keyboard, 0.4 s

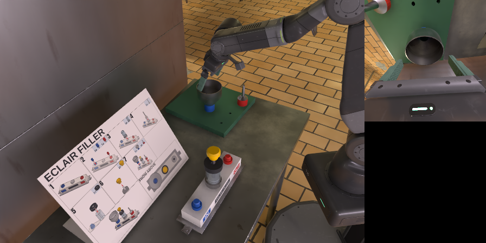R 58 647 954, -28 94 21, -59 0 -81, 110. Camera 1668, -5 67 74, 100 7 0

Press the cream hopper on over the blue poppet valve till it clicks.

> f31
